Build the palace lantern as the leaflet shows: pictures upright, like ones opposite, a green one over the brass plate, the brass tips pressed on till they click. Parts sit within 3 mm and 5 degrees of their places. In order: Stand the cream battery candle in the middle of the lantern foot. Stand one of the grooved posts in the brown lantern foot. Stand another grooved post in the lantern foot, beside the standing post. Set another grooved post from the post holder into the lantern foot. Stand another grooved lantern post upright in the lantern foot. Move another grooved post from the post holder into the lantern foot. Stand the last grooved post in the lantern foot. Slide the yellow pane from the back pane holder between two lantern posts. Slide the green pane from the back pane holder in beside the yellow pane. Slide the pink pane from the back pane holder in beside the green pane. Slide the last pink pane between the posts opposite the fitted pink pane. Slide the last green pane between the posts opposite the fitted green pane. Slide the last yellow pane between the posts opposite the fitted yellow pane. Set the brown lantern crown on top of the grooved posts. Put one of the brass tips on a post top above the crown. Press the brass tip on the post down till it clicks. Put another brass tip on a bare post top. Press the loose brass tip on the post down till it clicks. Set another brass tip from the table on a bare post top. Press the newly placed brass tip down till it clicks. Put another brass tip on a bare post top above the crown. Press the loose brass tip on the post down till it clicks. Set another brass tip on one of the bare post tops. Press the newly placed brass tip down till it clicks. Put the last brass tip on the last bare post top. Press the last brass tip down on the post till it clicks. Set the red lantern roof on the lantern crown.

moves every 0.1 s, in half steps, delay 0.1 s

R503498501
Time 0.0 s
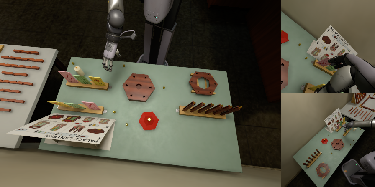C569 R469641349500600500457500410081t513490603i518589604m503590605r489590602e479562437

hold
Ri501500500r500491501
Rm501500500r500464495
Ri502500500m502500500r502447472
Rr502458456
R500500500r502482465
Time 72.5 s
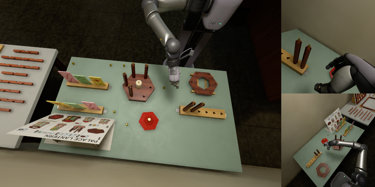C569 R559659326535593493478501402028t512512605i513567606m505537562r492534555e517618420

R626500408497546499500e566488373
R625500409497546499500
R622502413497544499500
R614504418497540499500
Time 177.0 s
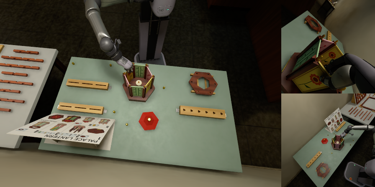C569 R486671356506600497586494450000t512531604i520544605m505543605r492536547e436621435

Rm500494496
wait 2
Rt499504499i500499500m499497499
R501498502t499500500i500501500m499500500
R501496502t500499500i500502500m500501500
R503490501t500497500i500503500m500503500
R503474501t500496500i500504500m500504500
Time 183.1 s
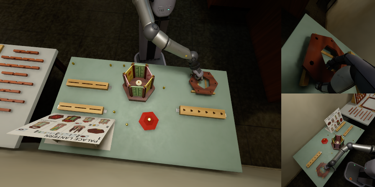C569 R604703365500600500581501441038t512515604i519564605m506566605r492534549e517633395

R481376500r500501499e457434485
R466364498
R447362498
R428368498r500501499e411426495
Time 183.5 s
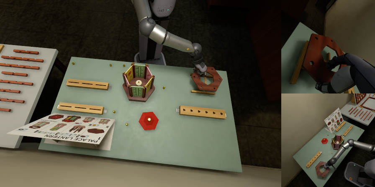C569 R600685364500600500581500441038t512515604i519564605m506566605r492535548e509622393

R408380497e398436501
R392398495e382448509
R377416493e378458516
R367432492e370470526
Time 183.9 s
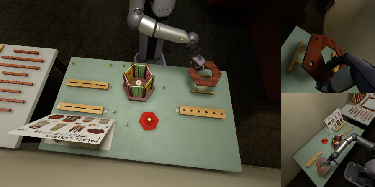C569 R581667363500600500581500441038t512515604i519564605m506566605r492536547e493613393

R359448490e366482535
R354458491e367492544
R352466490e371496554
R352470490e379502560
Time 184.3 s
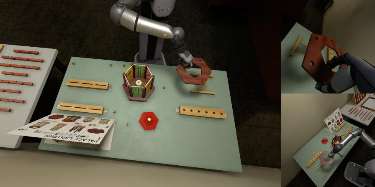C569 R562661362500600500581500441038t512515604i519564605m506566605r492536547e472610399

R352472490e385508569
R352472490e392514573
R353472492e404518576
R354472491
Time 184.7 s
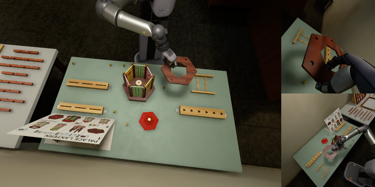C569 R538657360500600500581500441038t512515604i519564605m506566605r492536547e455612410

R354472491
R354470491
R353470489
R354470491
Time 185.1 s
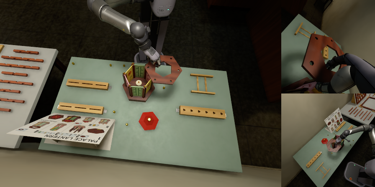C569 R515653358500600500581500441038t512515604i519564605m506566605r492536547e443614423

R354472491497498499500
R361488491
R377518493
R409542494500500500500
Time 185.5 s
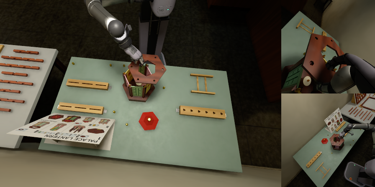C569 R492650356500600499581499442038t512515604i519564605m506566605r492536547e437617432

R446554497
R476546499
hold
R500512500
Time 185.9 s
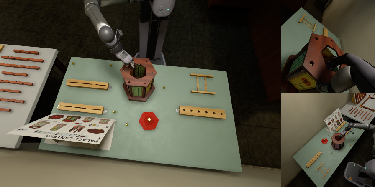C569 R485658356500600500581500442038t512515604i519564605m506566605r492536547e436619435

hold
hold
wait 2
R503500501
R504504500
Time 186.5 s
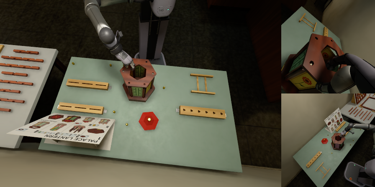C569 R485659356500600500581500442038t512515604i519564605m506566605r492536547e436619435

R504508500
R506510498500502500500
R506512498
R504512500501502497500
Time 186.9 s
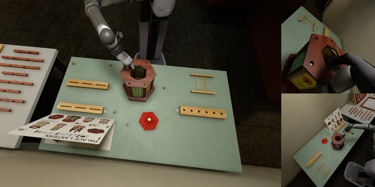C569 R486661355500600500581500441038t512515604i519564605m506566605r492536547e436619435

R503514501
R503512501
R503512501
R503512501
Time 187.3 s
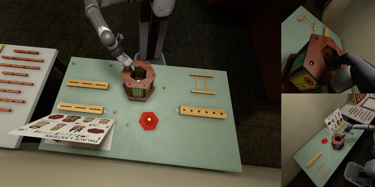C569 R486663355501600500581500441038t512515604i519564605m506566605r492536547e436620435

R501514502
R501514502
R501510502
hold
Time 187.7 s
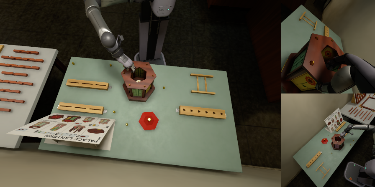C569 R486666355501600500581500441038t512515604i519564605m506566605r492536547e436620435

hold
Rt504530491i500485497m499484496
Rt502513498i500493499m499493499
R503496501t500499500i500501500m500501500
R503492501t500498500i500502500m500502500
R503476501t500498500i500503500m500503500
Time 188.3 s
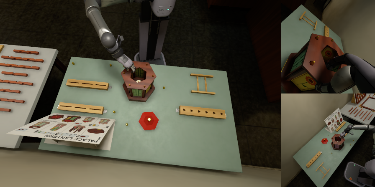C569 R486665355501600500581500441043t512512605i519566605m506568605r492536547e436620435

R502458503498498501500t500497500i500504500m500504500
R499438510499494503500t500489499i500510500m500509500r500499503
R495430522501486502500t500490500i500508500r500498505
R481446555500474500500t501494500i500504500m499503500r500498505
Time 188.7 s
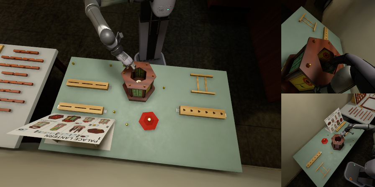C569 R486656357500600500583500444061t512502604i520575605m506576605r492534551e436619435

R468470587500462500500t501499500r500499505
R455494616500454500500
R451506628500450500500t500501500
R451522628500448500500
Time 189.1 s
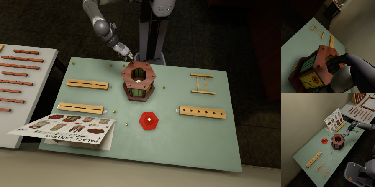C569 R479655374500600500594500465060t513503604i520575605m505576605r492533555e432622446

R454540622500448500500r500500501e484528593
R461568606501448502500
R468594587501448502500
R478614559501448502500
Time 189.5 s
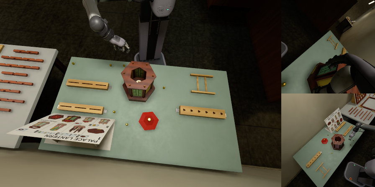C569 R473663389500600500599500489060t513503604i520575605m505575605r492533555e430626459

R489628535501448502500
R496636517500448500500
R499638506500450500500
R499634503500452500500
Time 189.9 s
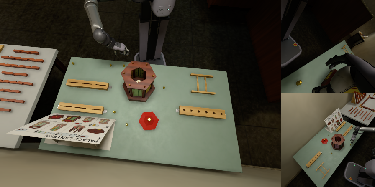C569 R471684393500600500598500517060t513503604i520575605m505575605r492533556e431626456

R500626500500454500500
R501604502498464501500
R501578502498474501500
R501546502
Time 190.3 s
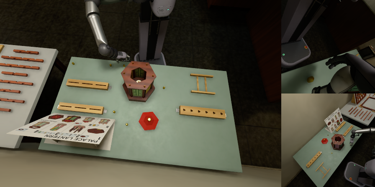C569 R471702393500600500593500538060t513503604i520575605m505575605r492533556e433626445

hold
hold
hold
hold
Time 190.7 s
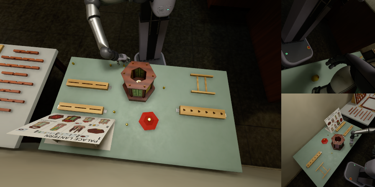C569 R471705393500600500591500540060t513503605i520575605m505575605r492533556e433626443

R502504499501498502500t500504500i500496500m500496500
R503510498t500505500m500495500
R503520498t500505500i500496500m500495500
R503528501t500505500i500495500m500495500
R503532501t500504500m500495500
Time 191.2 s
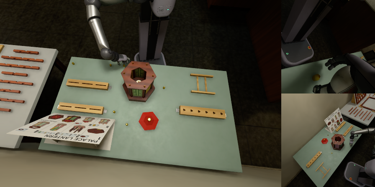C569 R471707393499600500591501541049t513508605i520570605m505570605r492533556e434626441

R501532502t500504500i500495500m500495500
R503528501t500504500i500495500m500495500
R503522501t500504500i500495500m500495500
R502514499t500504500i500495500m500495500
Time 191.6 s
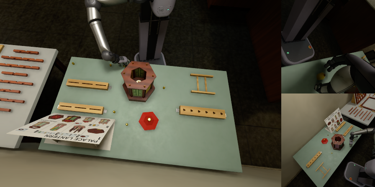C569 R471712393499600500591501541038t513513605i520564605m505563605r492533556e435627438

Rt500504500i500495500m500495500
Rt500504500i500495500m500495500
Rt500504500i500495500m500495500
Rt500504500i500495500m500495500
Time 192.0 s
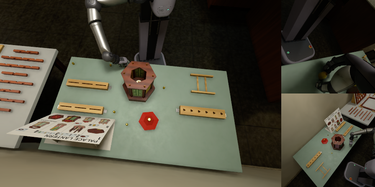C569 R471713393499600500591501541026t513518605i520557605m505556605r492533556e435627438

Rt500505500i500495500m500495500
Rt500505500i500494500m500495500
Rt499505500i500494500m500495500
Rt499505500i500494500m500495500
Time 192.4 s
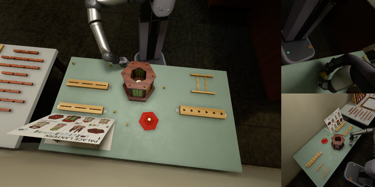C569 R471713393499600500591501541015t513523605i520551606m505551606r492533556e435627438

Rt500505500i500494500m500495500
Rt500501500i500497500m500494500
Rt500504499i500497499m500498499
Rt501510497i499495498m500497498r500501499
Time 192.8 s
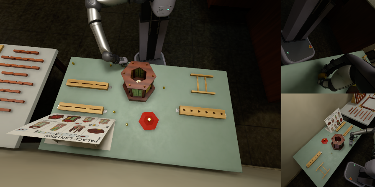C569 R471713393499600500591501541011t512524605i520547606m505547606r492533556e435627438

Rt502516495i499494497m500496496r500500497
Rt502516495i498493497m500494497
R501496502t501516495i498492497m500493497r500500498
R501484502r500500498
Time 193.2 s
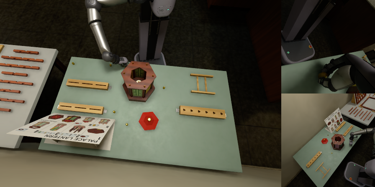C569 R471713393499600500591501541008t513526604i520547605m506547605r492534553e435627438

R501466502500502500500r500500498
R503442501500510500500
R503420501500522500500r500500498
R504396500502534499500
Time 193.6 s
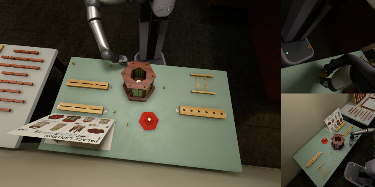C569 R471704393499600500594501535008t513526604i520547606m506547605r492534550e433626443

R508376495501542497500r500500498
R517366489501548497500
R529366482501550497500
R543372470502550499500r500501499
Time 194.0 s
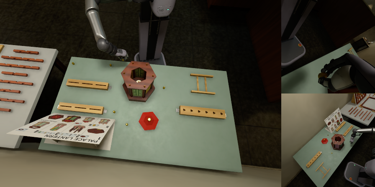C569 R473687391500600500599500514008t513526604i520547606m506547605r492534549e431626454

R558380461502550499500
R574392448500550500500
R587406440499552498500
R596422432499552498500r499501499
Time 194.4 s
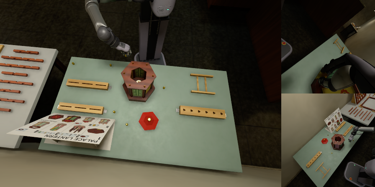C569 R483669384500600500599500487008t513526604i520547606m506547605r492535548e431625452

R603434427501550497500
R608442424501544497500
R612448422499536498500
R610452423499524498500e542466398
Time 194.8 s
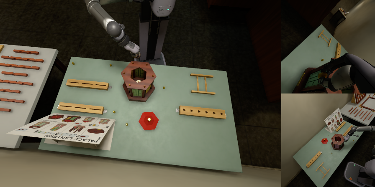C569 R501658371501600500592499461008t513526604i520547606m506547605r491535547e434620439

R602460430
R577486449499506498500
R547510470
R522518486
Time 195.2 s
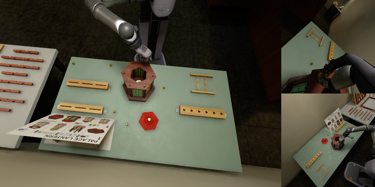C569 R512656363501600500591498458008t513526604i520547606m506547605r491535547e441616426

R508514497
hold
hold
hold
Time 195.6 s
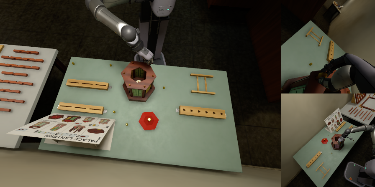C569 R513658362502600499590498457008t513526604i520547606m506547605r491535547e441616425

hold
R501502502498500504500
R501504502497500507500
R504508502496500509500
R504512502498500508500
R504516502
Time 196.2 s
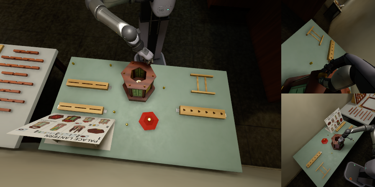C569 R513659362498600498590501457008t513526604i520547606m506547605r491535547e441616425

R501520502
R501516502
hold
hold
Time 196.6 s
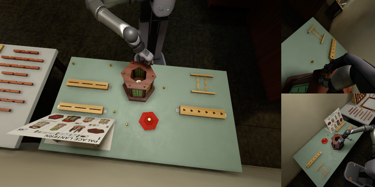C569 R513662362497600498590502457008t513526604i520547606m506547605r491535547e442617425

hold
R503498501t501508498i499496499m499496498
R503496501t501500500i500501500m500499500
R501484502503500498500t500498500i500501500m500502500
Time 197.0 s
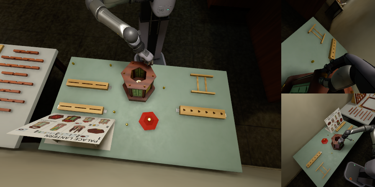C569 R513661362497600498590502457011t513525605i520548606m506548606r491535547e442617425

R499476503504500495500t500498500i500503500m500503500
R499476503504500495500t500497500i500503500m500504500
R499484503502500496500
Rt500499500i500504500m500504500r500499502
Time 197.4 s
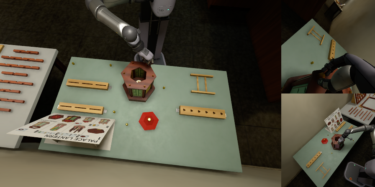C569 R513659363499600500590501457017t513522605i520551606m506551606r491535547e441616425

Rt500502500r500499504
Rr501498505
Rr501499505
Rt500505500i500494500m500495500r500500505
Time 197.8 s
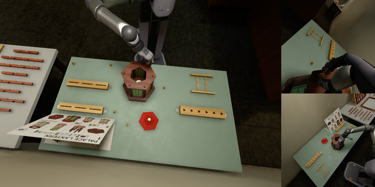C569 R513658363500600500590500457018t513524605i520554606m506554606r492533552e441616425

R502500499t500506500m500494500
Rt500506500i500493500m500494500
Rt500505500i500493500m500494500
R503502501t500505499i500493499m500494499
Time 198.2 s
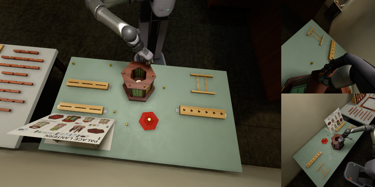C569 R513658362500600500590500457005t513530605i520547606m506548606r491534556e441616425

R501508502t500502499i500496499m500498499
R501516502t500508497i499496498m499496497r500500499
R501522502r500500498
R501528502
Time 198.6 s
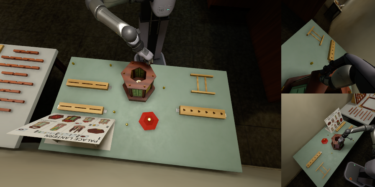C569 R513659362500600499590499457001t512531604i520543605m505547605r491534554e441616425

R500536500r500500498
R498540501503500501500m500496499
R498540501
hold
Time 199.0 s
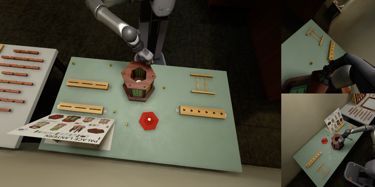C569 R513659362501600498590498457002t512530604i520542605m505547604r491534553e441616425

R498528501
R497518499
R497516499
hold
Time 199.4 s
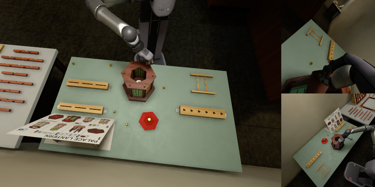C569 R513659362501600499590499457002t512531604i520543605m505547604r491534553e441616425

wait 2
R500506500t501507498
R500494500t501501499i500503500m500501500
R500476500503498501500t500490501i501513501m501511501r500500502
R495460503501492502500t500483501i500521501m500517501r500500503
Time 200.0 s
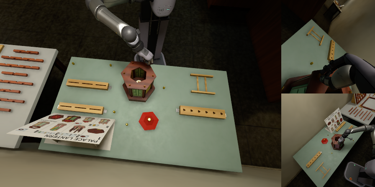C569 R512659362500600500590500457007t513529604i520547605m505550605r491534553e441616425

R475446513500482500500t500484500i500519500m500516500
R449446528500474500500t500490500
R417474541500466500500
R395506550500460500500m500501500
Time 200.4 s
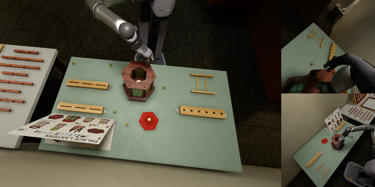C569 R506651365500600500595500468040t512514605i520566605m505566605r491534556e439616429

R383536555500458500500
R380548557500458500500
R378552558500458500500
R378552558500456500500
